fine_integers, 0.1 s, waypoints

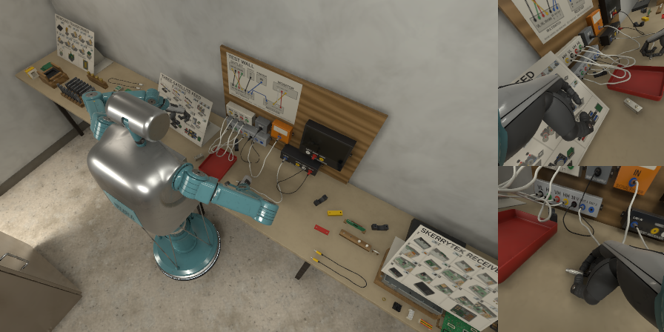R 357 -232 -4, 4 46 -89, 100 -9 0, 1, tips 18 36 106, 18 60 108, 7 44 74. L 413 202 184, -14 -23 -96, -84 54 0, 10, tips 17 -29 106, 18 -65 108, 6 -43 74. Base. Camera -274 -700 1418, 45 29 -84, 55 -83 1
35686,-23215,-366,-20478,-18795,-4983,79,1824,3628,10634,1823,6033,10783,651,4380,7437,41330,20180,18428,13912,-25434,1917,1014,1739,-2919,10583,1751,-6546,10758,606,-4319,7359,0,0,0

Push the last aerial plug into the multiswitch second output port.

35615,-23207,-555,-20478,-18730,-4921,0,2034,5241,9479,2144,4350,9728,654,4383,7036,41344,20163,18429,14051,-25348,1930,1063,1656,-2891,10681,1749,-6526,10749,575,-4358,7362,-6,47,0
